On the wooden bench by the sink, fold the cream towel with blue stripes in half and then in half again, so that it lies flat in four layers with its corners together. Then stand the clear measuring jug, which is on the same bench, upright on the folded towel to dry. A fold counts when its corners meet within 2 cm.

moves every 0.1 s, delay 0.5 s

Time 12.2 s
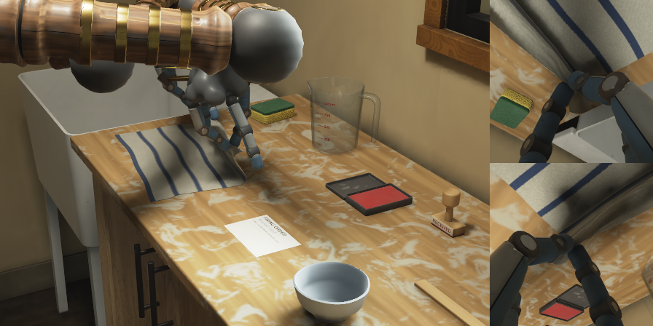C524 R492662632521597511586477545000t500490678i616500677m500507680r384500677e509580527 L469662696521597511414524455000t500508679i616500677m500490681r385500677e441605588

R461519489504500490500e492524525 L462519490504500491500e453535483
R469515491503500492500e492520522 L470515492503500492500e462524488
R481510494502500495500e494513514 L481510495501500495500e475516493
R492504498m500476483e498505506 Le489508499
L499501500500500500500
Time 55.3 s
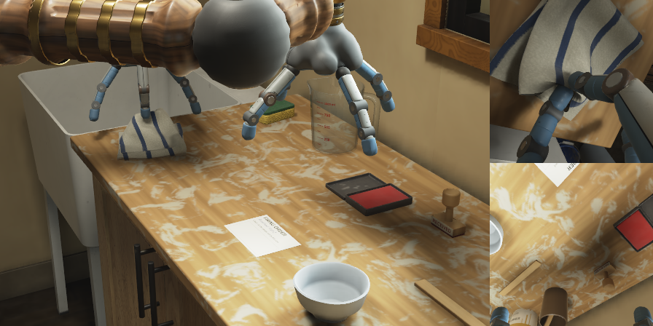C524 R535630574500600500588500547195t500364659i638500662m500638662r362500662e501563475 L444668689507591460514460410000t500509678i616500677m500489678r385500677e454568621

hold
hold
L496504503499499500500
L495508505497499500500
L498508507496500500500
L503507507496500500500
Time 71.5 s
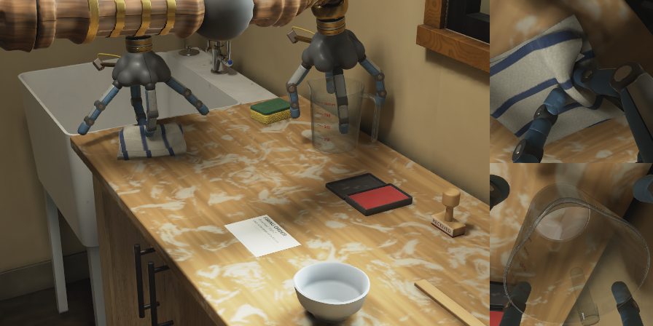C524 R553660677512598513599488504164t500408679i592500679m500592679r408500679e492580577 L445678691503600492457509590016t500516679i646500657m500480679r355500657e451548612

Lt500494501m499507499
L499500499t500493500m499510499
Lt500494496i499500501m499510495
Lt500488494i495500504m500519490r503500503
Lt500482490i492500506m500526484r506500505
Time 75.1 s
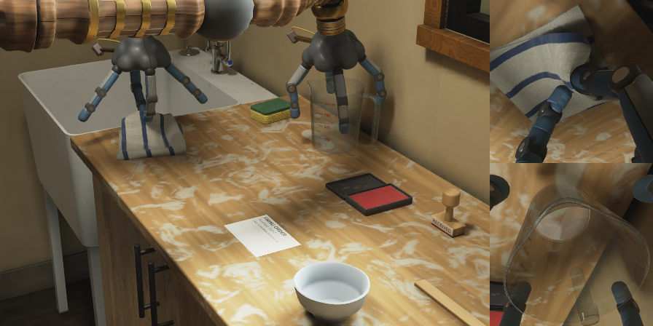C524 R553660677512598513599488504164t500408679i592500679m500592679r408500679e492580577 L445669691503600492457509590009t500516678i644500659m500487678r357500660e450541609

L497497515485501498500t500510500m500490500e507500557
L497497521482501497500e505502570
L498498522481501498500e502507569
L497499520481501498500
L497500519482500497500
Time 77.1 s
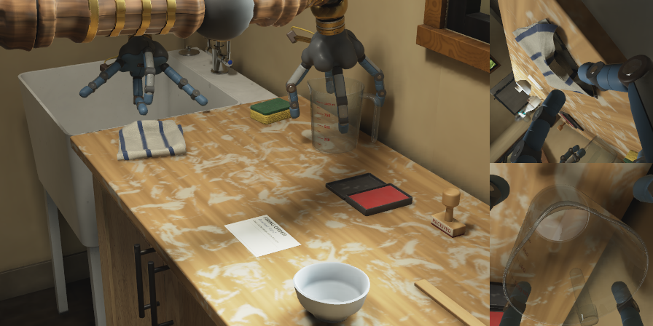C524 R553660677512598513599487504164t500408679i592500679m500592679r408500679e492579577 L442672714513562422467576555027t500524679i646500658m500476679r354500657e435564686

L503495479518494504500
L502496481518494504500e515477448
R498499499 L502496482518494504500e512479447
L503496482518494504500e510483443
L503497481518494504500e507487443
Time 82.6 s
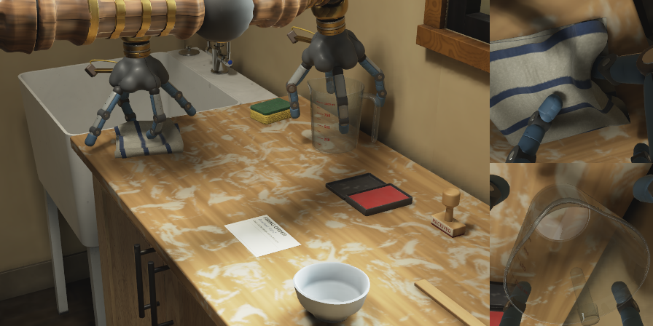C524 R553660677512598513599488504164t500408679i592500679m500592679r408500679e492580577 L443680691502600498434503576045t500536676i639500663m500471674r361500663e451548608

L499502500500500500500t500506502
L499502500501500500500t500506502
L499503500501500500500t500507502
hold
L499503500500500500500
L498503500m500498500
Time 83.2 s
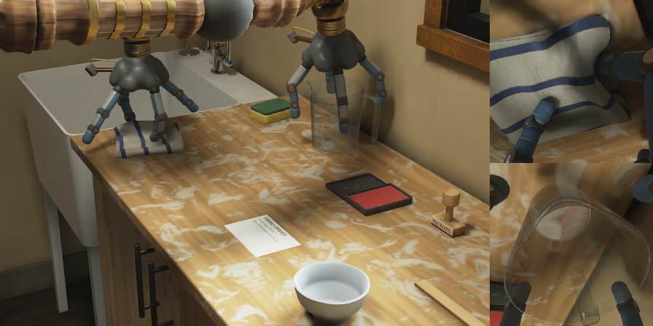C524 R553660677512598513599488504164t500408679i592500679m500592679r408500679e492580577 L443679691501600498434502576064t500541679i646500658m500458679r354500657e451548608

hold
hold
L498503501t500508502m500496501
L497503502t500514502m500490501
L496503503t500516502m500488501
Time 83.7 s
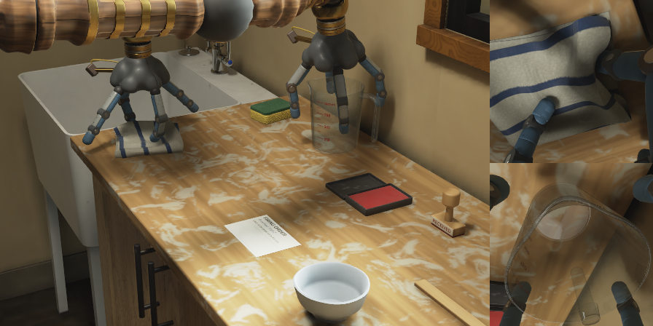C524 R553660676512598513599488504164t500408679i592500679m500592679r408500679e492580577 L443680691500600500434500576064t500543679i646500658m500459678r354500657e451549606

Lt500515501m500488501
L497503502t500513501m500490501
L496503503
Lt500500501i499500501m500501500r501500501
Lt500492499i495500504m500510498r505500505
Lt500487497i493500506m500517496r507500506
Lt500487497i492500506m500517496r508500506
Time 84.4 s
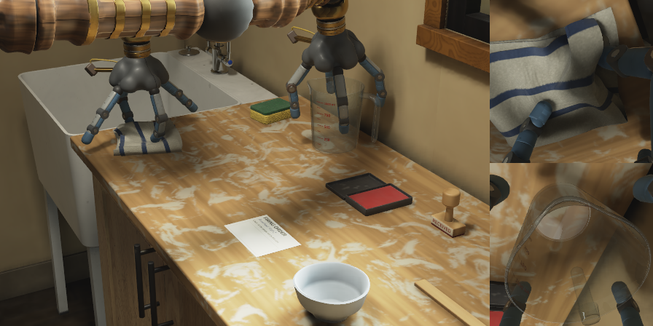C524 R553660676512598513599488504164t500408679i592500679m500592679r408500679e492580577 L443680692500600500435500576079t500550679i646500658m500451678r354500657e451549606

Lt500492498i492500506m500510497r508500506
Lt500498501i492500506m500502501r508500506
Li492500505m500497502r508500505
Lt500502502i492500505m500496503r508500505
Lt500502502i493500504m500496502r506500504
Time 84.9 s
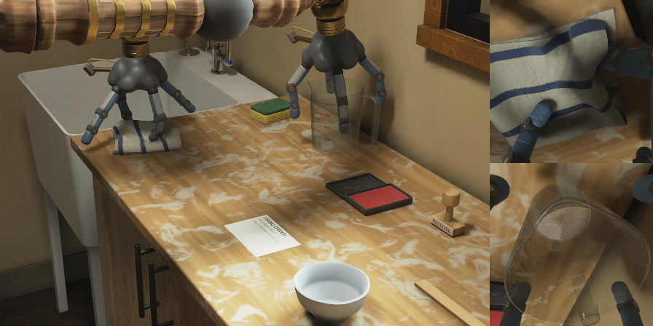C524 R553660677512598513599488504164t500408679i592500679m500592679r408500679e492580577 L442680693500600500434500575070t500546677i642500661m500457677r357500661e451550607

R498499499 Li498500501m500496502r502500501
Li503500498r497500498
Li507500496m500496502r494500496
Li508500495r492500495
Li508500495r492500495
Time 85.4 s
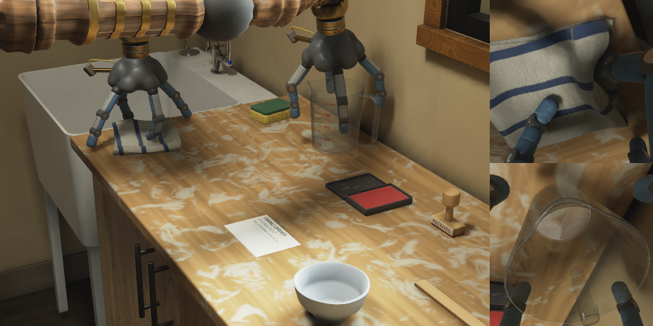C524 R553660677512598513599488504164t500408679i592500679m500592679r408500679e492580577 L442680693500600500434500575054t500539676i630500669m500464676r370500669e451550607

Lt500509502i503500498m500503501r497500498
Li503500498r497500498
Li503500498m500503501r497500498
Lt500509501r497500498
Lt500509501i503500498m500500501r497500498
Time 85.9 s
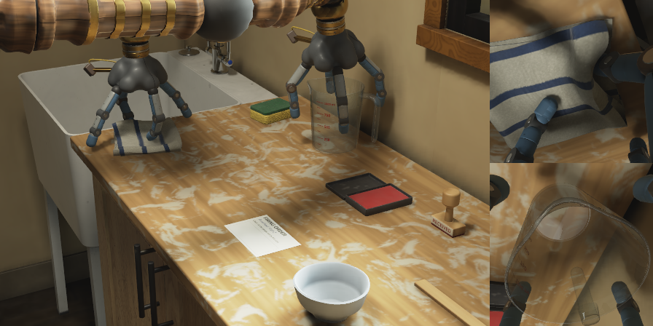C524 R553660677512598513599488504164t500408679i592500679m500592679r408500679e492580577 L442680693500600500434500576056t500539677i633500667m500463677r367500668e451550607

Lt500510501i503500498r497500498
hold
R498499499 Li503500498
Lr498500498
Li502500498r498500498
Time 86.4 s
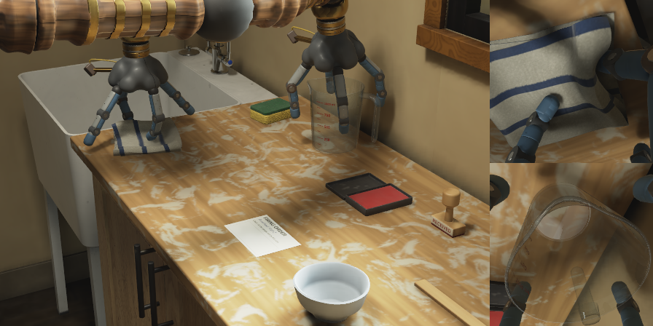C524 R553660676512598513599488504164t500408679i592500679m500592679r408500679e492580577 L442680692501600500435500576059t500545678i640500663m500466678r360500663e451550607

Li503500498r498500498
Li503500498r498500498
Lr498500498
Lt500511501i502500498r498500498
Lt500512502i502500498r498500498
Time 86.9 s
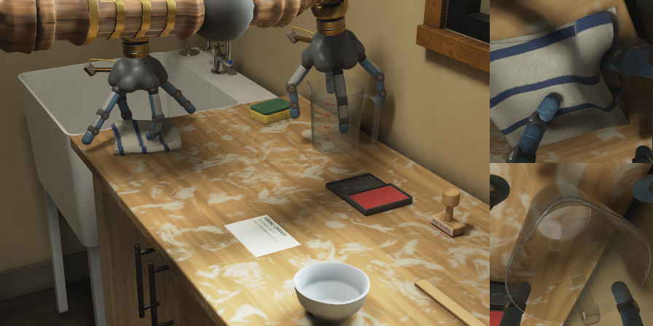C524 R553660676512598513599488504164t500408679i592500679m500592679r408500679e492580577 L442680692501600500434501576064t500550678i643500660m500467678r357500660e451550607

Lt500513502r498500497
Lt500513502i503500498
Lt500512501i503500498r500500499
R498499500 Lt500512501r502500502
L499502500i502500498r502500502
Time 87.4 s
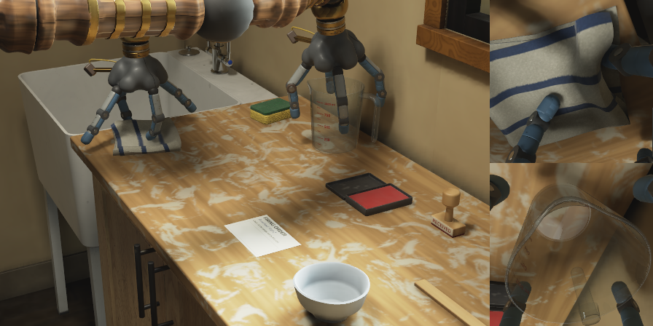C524 R553660676512598513599488504164t500408679i592500679m500592679r408500679e492580577 L442680692501600500434501576066t500553678i645500659m500467677r355500658e451550607

Li502500498
Lr501500500
hold
hold
L501502495i502500498r502500501
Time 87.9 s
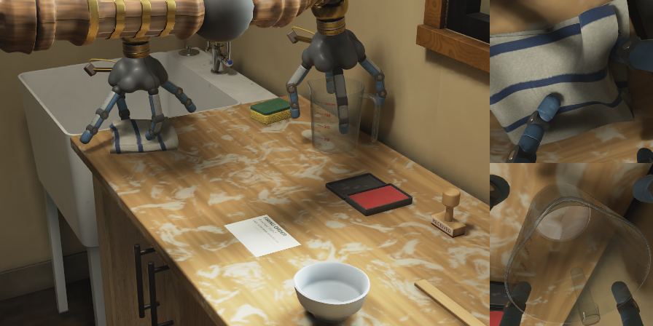C524 R553660676512598513599488504164t500408679i592500679m500592679r408500679e492580577 L442680692500600500434500576074t500562678i647500656m500468677r356500658e451550607

L503502491
L504502488i502500498e499499496
L505502487i502500498e499498496
L506502487i502500498e499500495
L506502488i502500498e500501496
L505502488i502500497e500501497
L505502488i502500497e499501495
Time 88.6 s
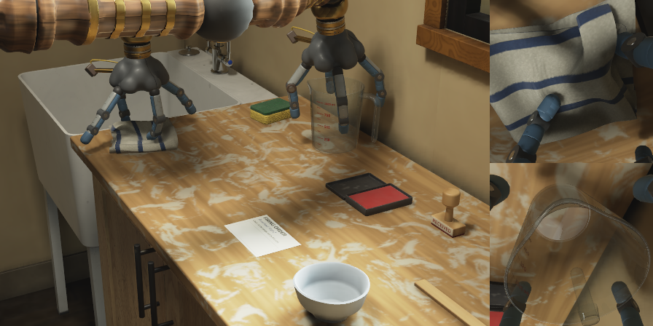C524 R553660677512598513599488504164t500408679i592500679m500592679r408500679e492580577 L443680691500600501434500576081t500569679i649500655m500468677r360500660e451550605

L505502487e498502493
L505502488i503500497e499501496
L503502492i503500497
hold
Li502500497
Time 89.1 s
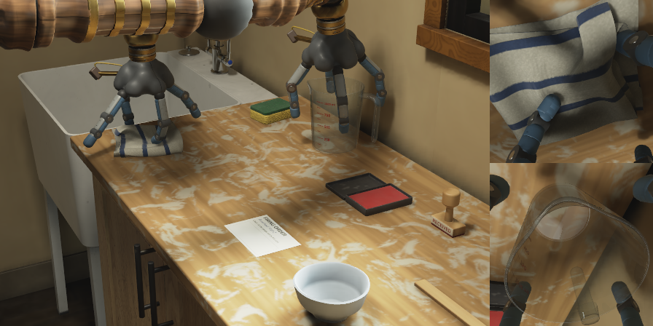C524 R553660677512598513599488504164t500408679i592500679m500592679r408500679e491579577 L446680686500600500435500576083t500571679i651500652m500468677r360500661e450548600

Li502500498
L500501499i500500499
L500499499497500498500i498500502
L499497500495500496500i498500501
L498496501495500496500i498500502
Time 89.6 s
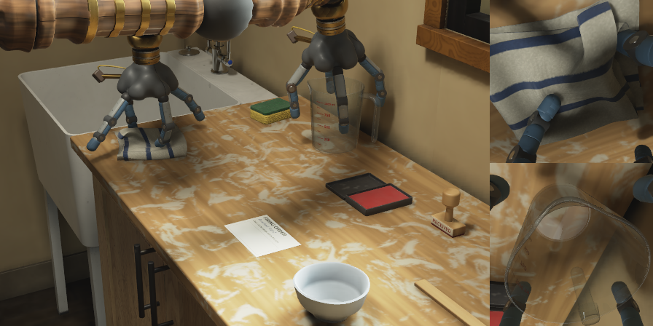C524 R553660677512598513599488504164t500408679i592500679m500592679r408500679e491580577 L449680681500600501434499576083t500571679i651500652m500468677r360500661e449547596

L498496501495500496500i498500502
L499497500496500497500i498500502
Li499500501
hold
hold
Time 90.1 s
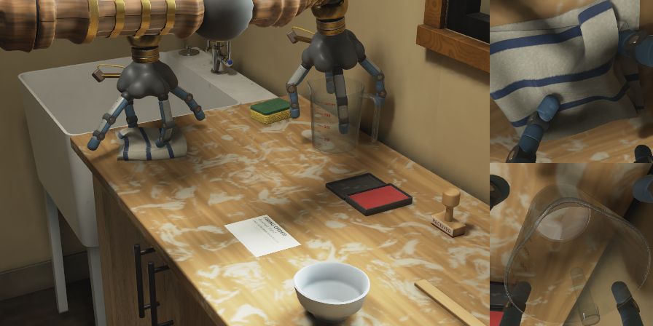C524 R553660677512598513599488504164t500408679i592500679m500592679r408500679e491580577 L449679681502600498434503575085t500571679i649500654m500466678r360500661e449546599

L497499500500500500500
L495499500
L494500500
L493500501
L493499501
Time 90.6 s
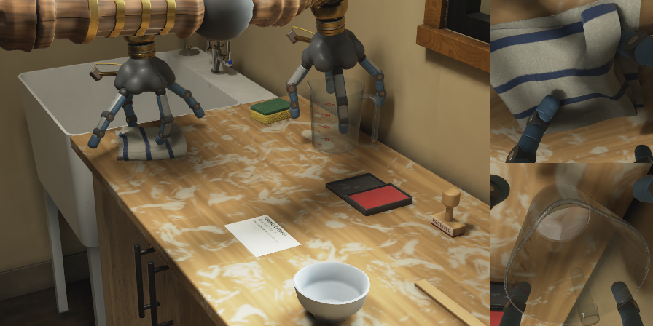C524 R553660677512598513599488504164t500408679i592500679m500592679r408500679e492580577 L449678681506600493435509575085t500570679i647500656m500466678r360500661e449544603

L494499500
hold
L498500500
hold
hold
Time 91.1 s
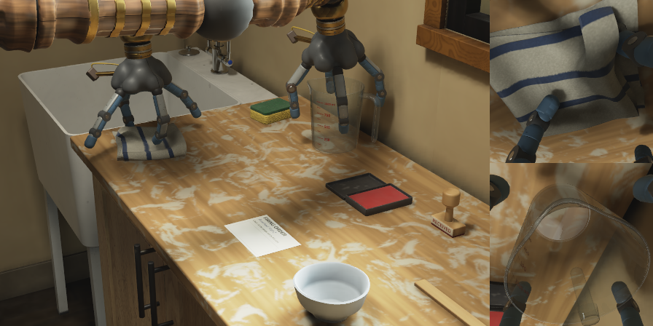C524 R553660677512598513599488504164t500408679i592500679m500592679r408500679e492580577 L446678681506600493435509575084t500570679i647500656m500466678r360500661e449544603

L499497501
L499494502
L498494506
L497495511
L498496514e504502515
L498496514e503500516
L498497509e502501511
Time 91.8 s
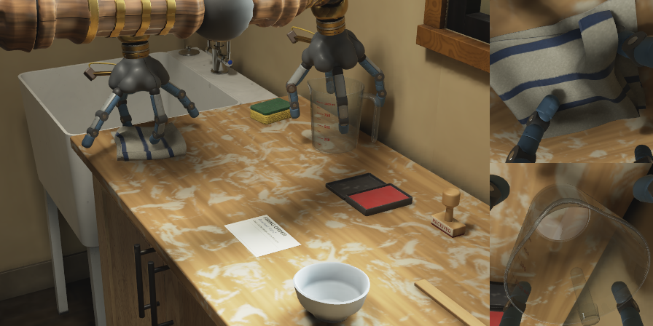C524 R553660677512598513599488504164t500408679i592500679m500592679r408500679e492580577 L445678681506600493435509575084t500570679i647500656m500466678r360500661e449544603

L498499503e502504504
hold
hold
hold
hold
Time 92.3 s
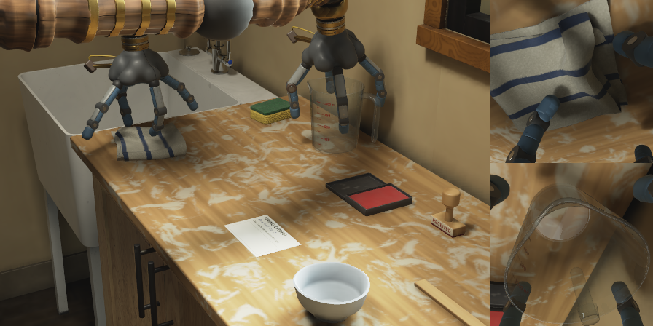C524 R553660677512598513599488504164t500408679i592500679m500592679r408500679e492580577 L445675687506600493435509575084t500570679i647500656m500466678r360500661e450543608

L499493505493502499500t500494500i499500501m500504501r494500497
L498487511486504497500t500489500m500510501
L497486517483504496500t500488500m500510500
L497488518482504497500t500488500m500506500e501497565
L497490518482505497500t500487499m500504499e499504564
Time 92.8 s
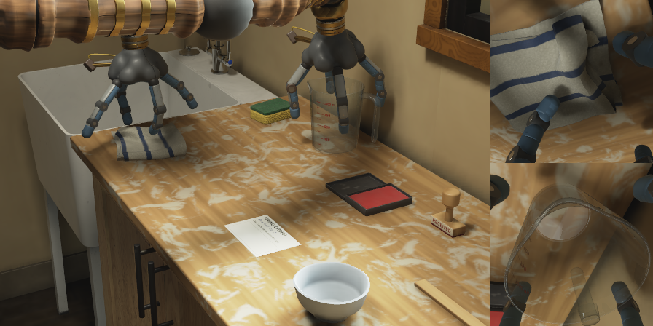C524 R553660677512598513599488504164t500408679i592500679m500592679r408500679e491579577 L444675688506600493435509575084t500570679i647500656m500466678r360500661e450543609

L497494519482505496500t500487500e497511563
L497499521483504497500t500487500e495519563
L497502523483504497500t500488500e492524562
L497505524483504496500t500487500e488528563
L497506524483504496500t500487500e484531562
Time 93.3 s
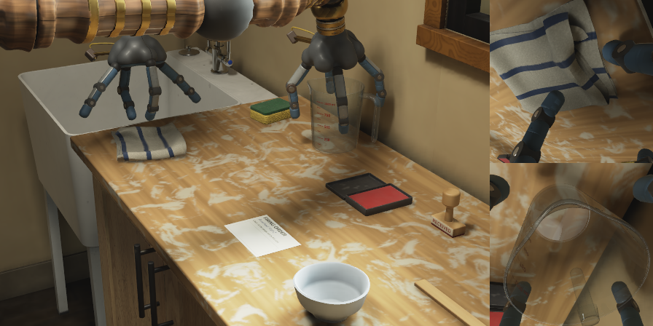C524 R553660677512598513599487504164t500408679i592500679m500592679r408500679e492580577 L444669694510594467441532574061t500555679i646500657m500475679r354500658e450540631

L497506524483504496500t500488500e480533560
L497505522484503497500t500499499i499500501m500503499
L498502513490502498500t500497497i497500503m500509496r504500504
L499500503t500498500i500500501m501500500r499500500
Lt500493499i498500502m500504498r502500501
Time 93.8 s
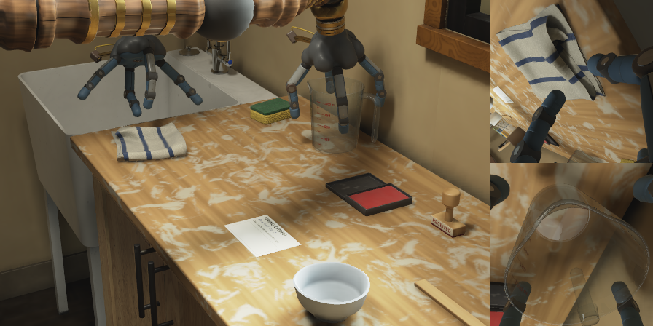C524 R553660677512598513599487504164t500408679i592500679m500592679r408500679e492580577 L442669704512580441450556566041t500537679i646500657m500476679r354500658e445549664

Lt500491497i493500506m500508496r504500503
Lt500489494m500514492r508500507
Lt500502501i503500498m500496502r495500495
L499498497503497502500t500508504m500489505r494500495
L500494492508493505500t500516505m500478507r493500494
